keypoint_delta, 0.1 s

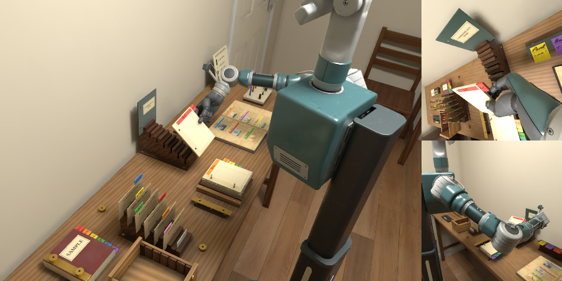R 27 772 1137, -20 26 -94, -57 75 33, 1, tips 15 38 124, 24 54 125, 7 54 125, -10 43 56, -22 41 51. Base. Camera 955, 6 60 80, 100 -9 0

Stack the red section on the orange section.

R521511486503494499512491494t502513496i498495498m499495498r500500500l501500500
